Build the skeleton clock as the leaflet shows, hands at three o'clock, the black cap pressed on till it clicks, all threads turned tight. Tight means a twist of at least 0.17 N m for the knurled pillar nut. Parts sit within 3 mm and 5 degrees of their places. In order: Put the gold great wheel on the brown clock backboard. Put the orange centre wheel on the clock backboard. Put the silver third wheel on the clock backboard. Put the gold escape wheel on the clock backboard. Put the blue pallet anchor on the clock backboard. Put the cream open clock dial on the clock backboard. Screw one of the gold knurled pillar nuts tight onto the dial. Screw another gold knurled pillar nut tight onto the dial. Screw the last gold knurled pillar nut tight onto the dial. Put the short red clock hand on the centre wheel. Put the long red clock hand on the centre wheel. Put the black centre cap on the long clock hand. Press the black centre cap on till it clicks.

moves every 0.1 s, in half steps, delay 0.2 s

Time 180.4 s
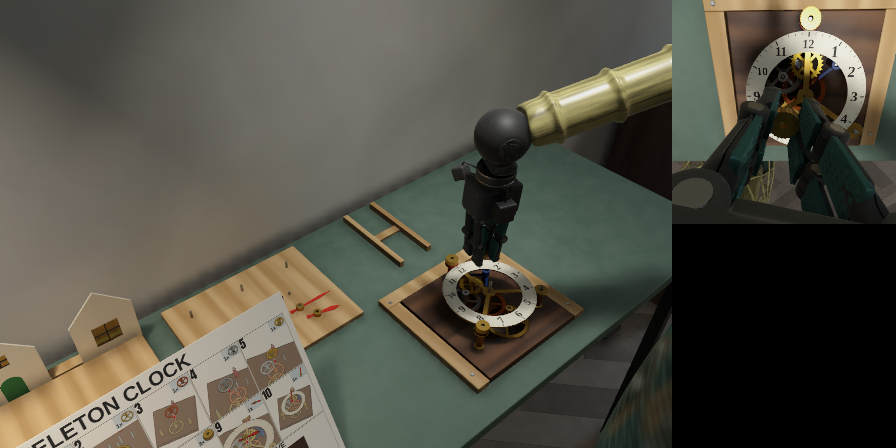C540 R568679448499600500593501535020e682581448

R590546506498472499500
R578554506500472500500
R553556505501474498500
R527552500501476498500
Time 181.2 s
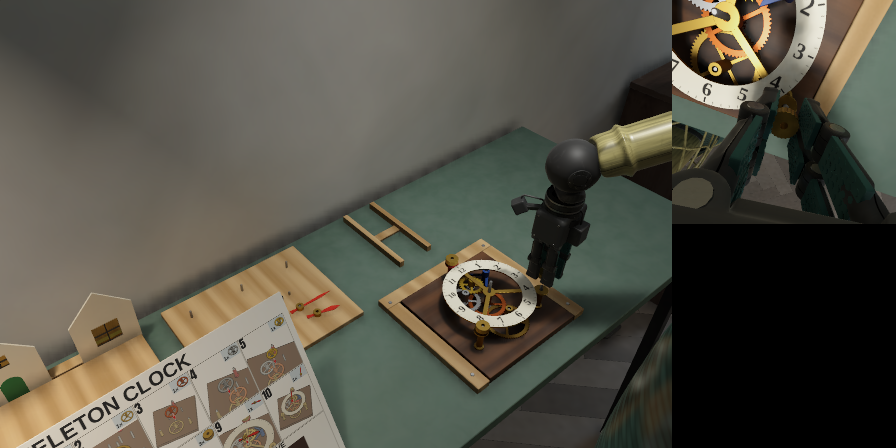C540 R598697451500600500573500569020e706589435

hold
hold
hold
hold
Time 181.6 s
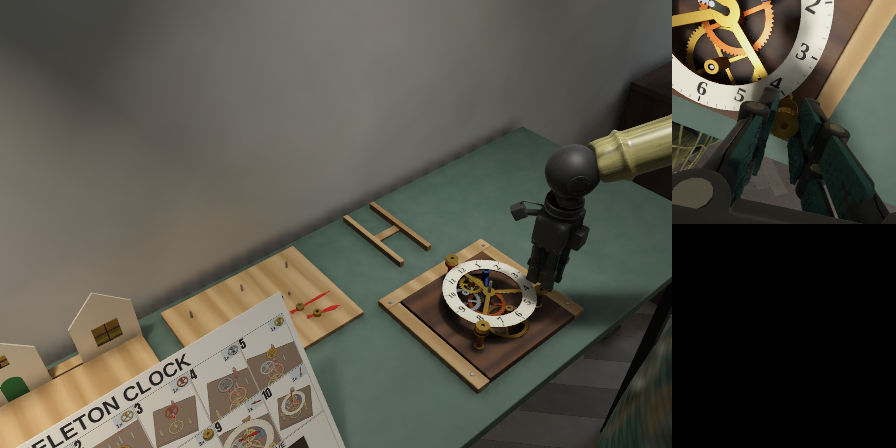C540 R598698451500600500571500571020e706589435

R498498499
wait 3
R500504500502496501500
R501510503502492501500
R501512503500484500500e497508501
R500508500500478500500e500510500
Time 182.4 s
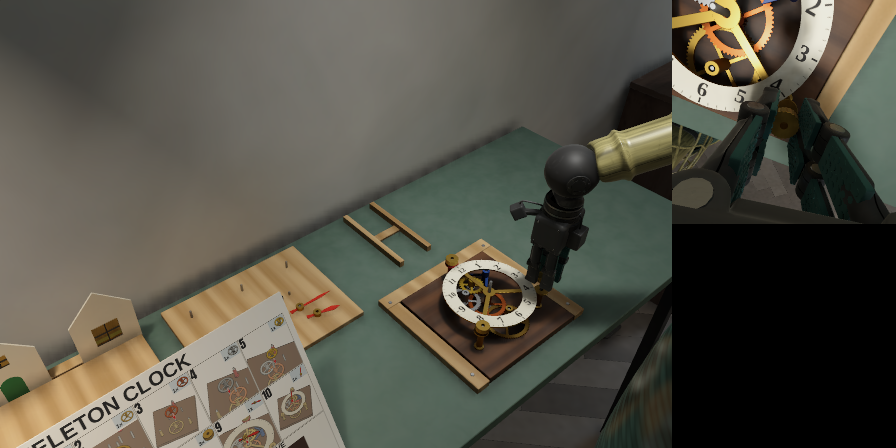C540 R598699451500600500570500572020e705589436

R501506498500472500500
R499506497500466500500
R498506499502464501500
R498506499500466500500
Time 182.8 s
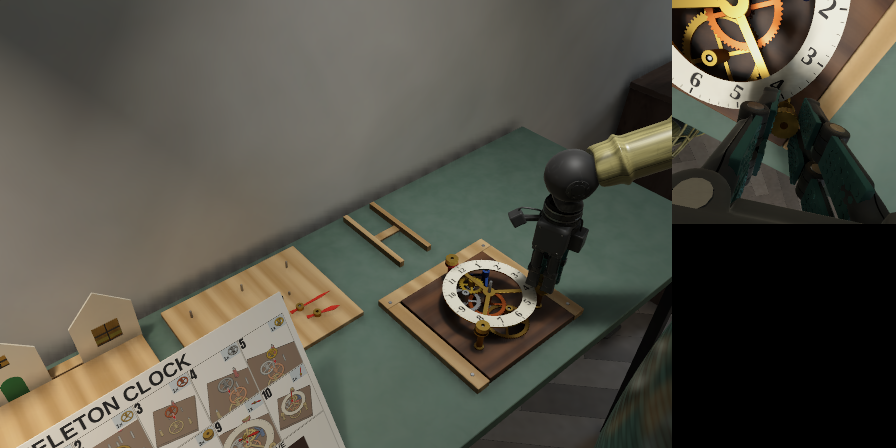C540 R598701452500600500558500582020e705590436

R501512498500480500500
R501516498500500500500
R501516498500542500500
R501516498498582499500e502510501
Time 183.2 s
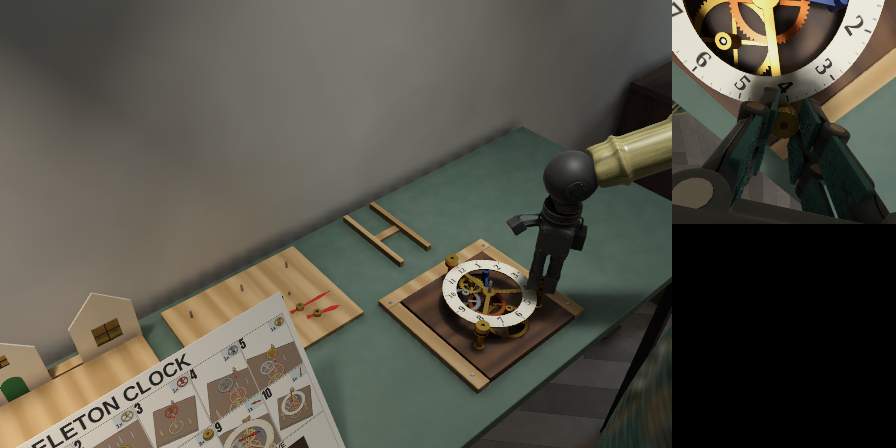C540 R598702452500600500538500593020e704590436

R501516498498602499500e500518500
R501514498500606500500e503514499
R499514497500604500500e497510501
R499514497499604502500e500510500
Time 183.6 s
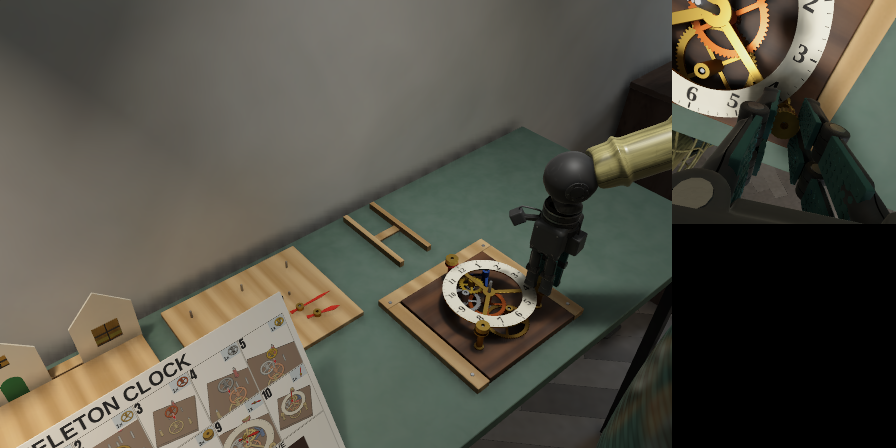C540 R598702452500600500571500570020e705591436

R499512497499604502500e498510499
R498506499500606500500e502508501
R498500499498604499500
R496500499500604500500
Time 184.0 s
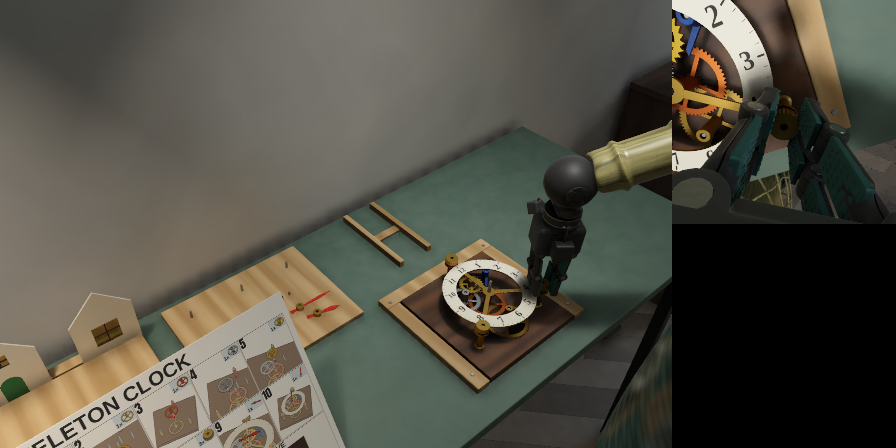C540 R598704452500600501599500489020e705593436

R496500499500602500500
R496500499499604502500
R496500499499604502500
R496500499500602500500
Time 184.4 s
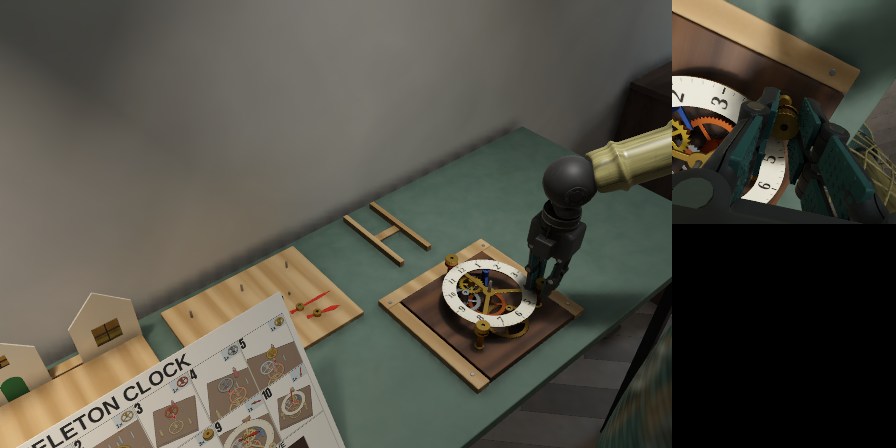C540 R598704452501600501570500429020e705593436

R496500499500604500500
R496500499499604502500
R496500499499604502500
R498500499500602500500
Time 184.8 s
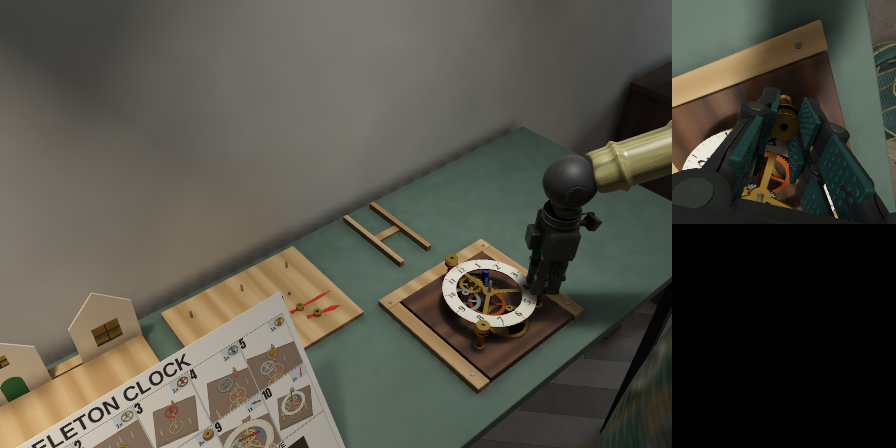C540 R598704452500600501490501401020e705593436

R496498501500602500500
R496498501499602502500
R496498501499604502500
R497498501500604500500
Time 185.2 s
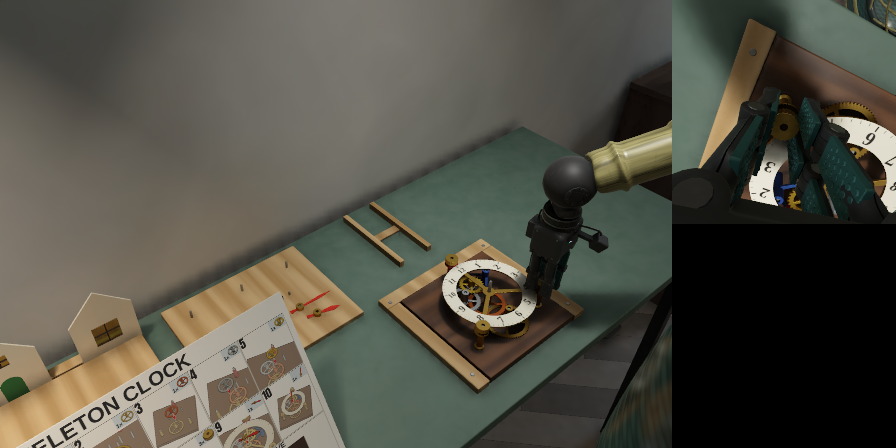C540 R598704452501600501423501437020e705593436

R497498501500604500500
R497498501499604502500
R497498501499602502500
R497498501500602500500
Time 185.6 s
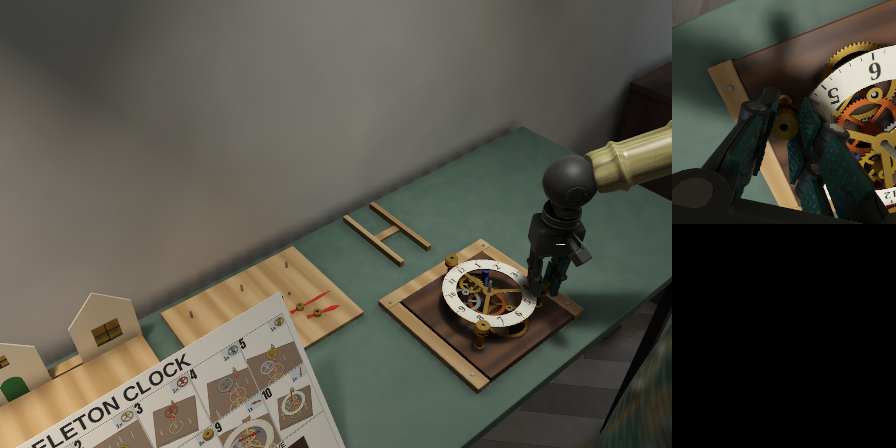C540 R598704452500600500400500510020e705593436

R497498501500604500500
R497498501500604500500
R498498499500602500500
R498498499500576500500
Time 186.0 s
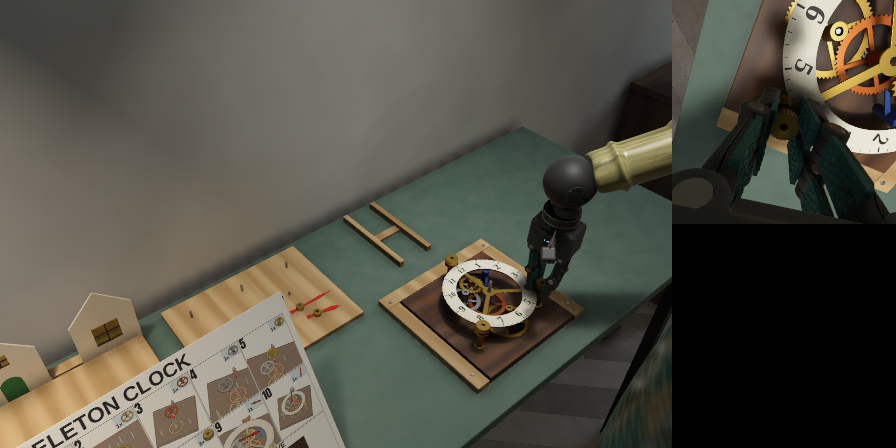C540 R598704452500600500429500570020e705593436

R498498499500534500500
hold
hold
R498498499500476500518
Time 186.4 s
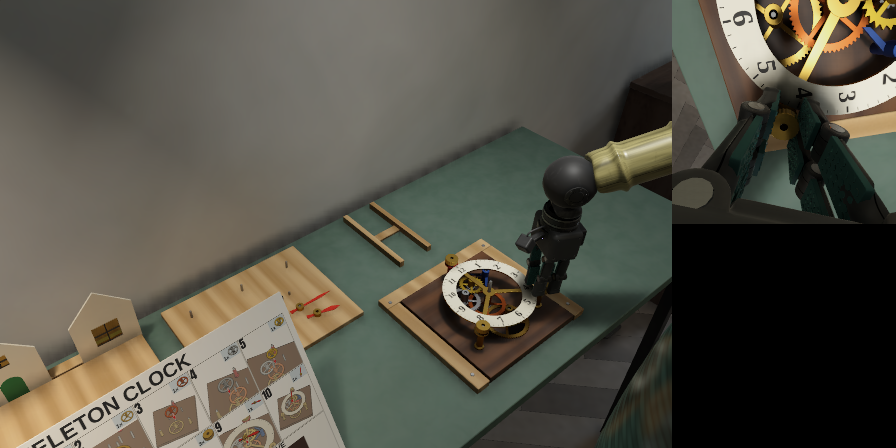C540 R598704452500600500484500599020e705593436

R498498499500452500500
R498498499500426500500
R498500499500408500500e495496503
R498498499500400500500
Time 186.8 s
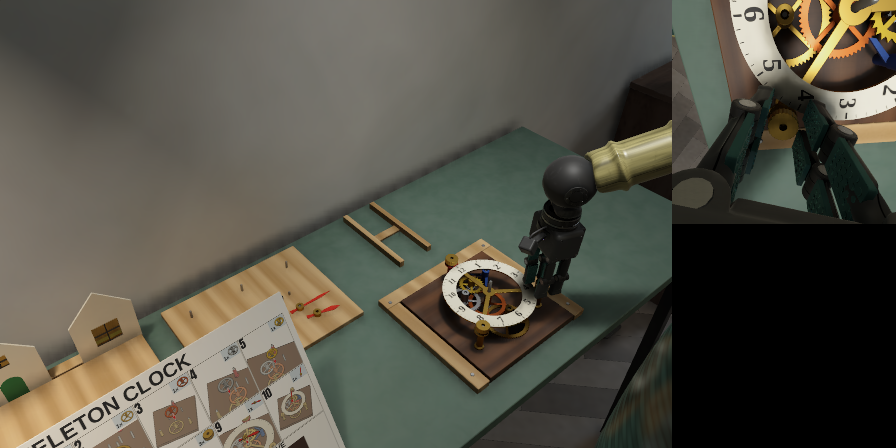C540 R598704452500600500468500595038e705593436

R501498498500398500500
R500498500500396500500e497496501
R501500498500398500500
R501500498502398501500
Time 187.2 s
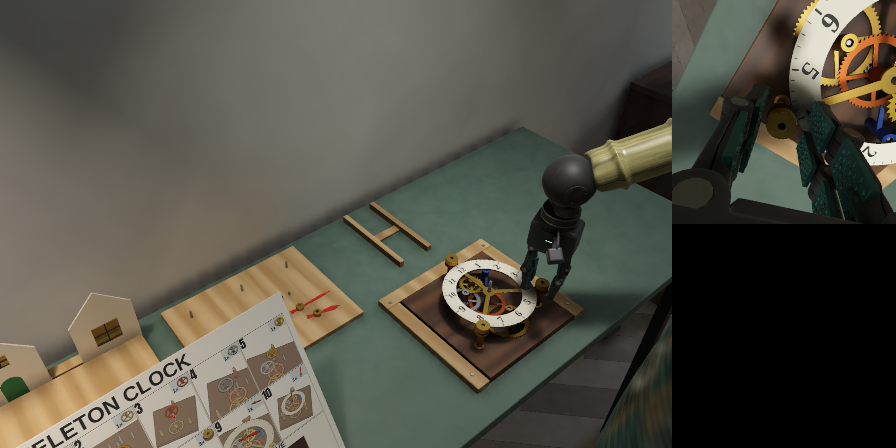C540 R598704452500600500413500549038e704591437

R498498499502398501500e497496501
R498498499500398500500
R501500498501398498500
R500500500502398501500e493496502
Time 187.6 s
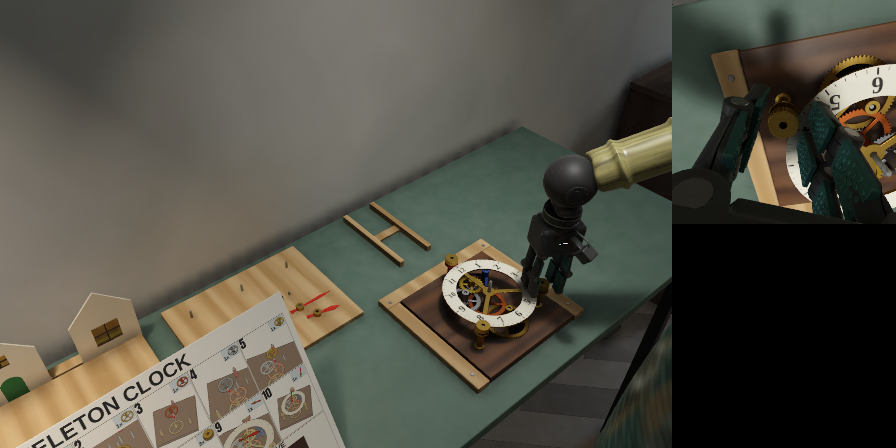C540 R598703452500600501404500473038e704590437

R498498499500398500500
R498498499500398500500
R498498499500398500500e495494503
R498498499500398500500
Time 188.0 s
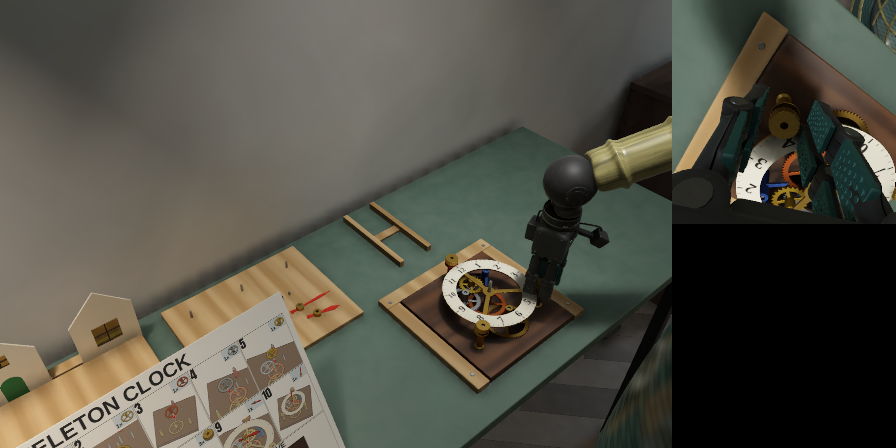C540 R598704452500600500442500418038e703588437

R501500498502398501500
R501498498502400501500e500494500
R501498498501398498500
R500500500501396498500e492494504
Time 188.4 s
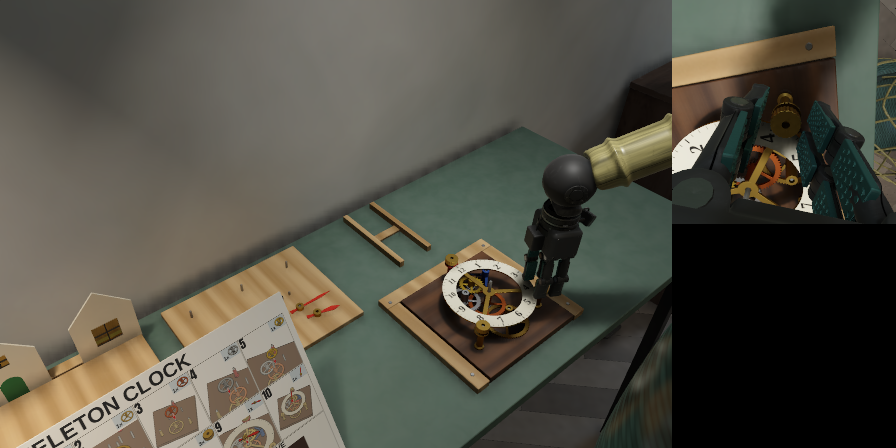C540 R598703452500600500516500401038e702586438

R498500499500398500500
R499498497500400500500
R499498497500398500500e495492503
R498498499500398500500
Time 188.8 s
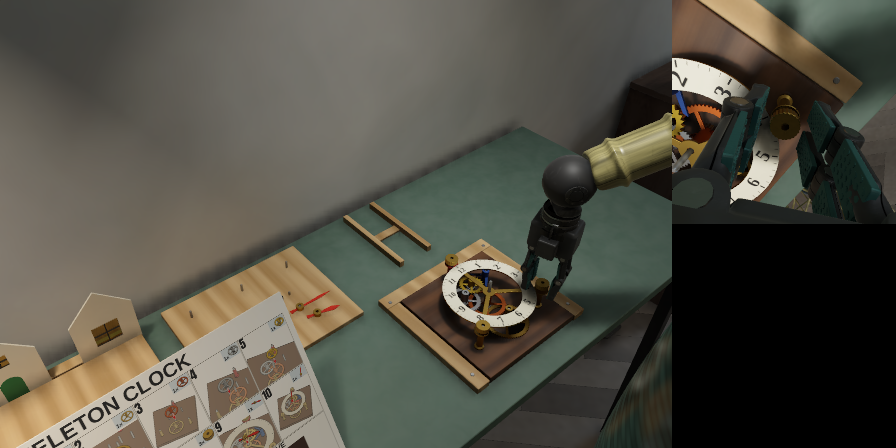C540 R598704452500600500586500449038e701585438

R500498500500398500500e497492501
R500498500500398500500
R500500500500398500500e497494501
R498498499502398501500
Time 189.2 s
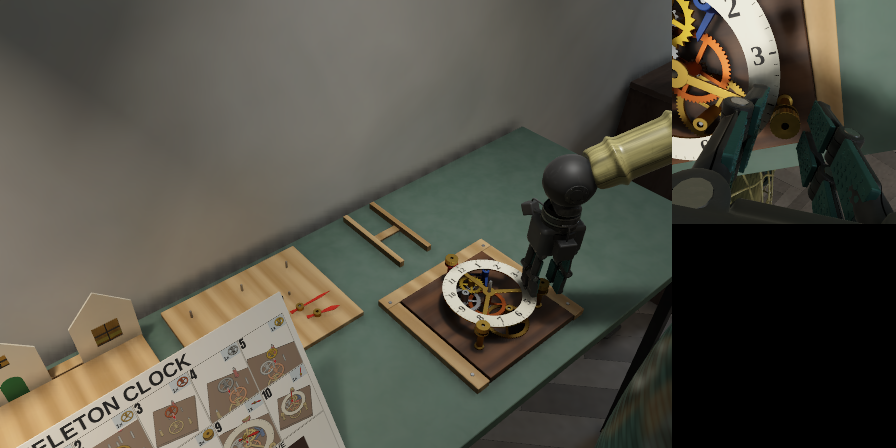C540 R598703452500600500597500524038e700583439

R499498497500400500500
R501498498500418500500e493492502
R500500500500448500476
R501500498500510500500
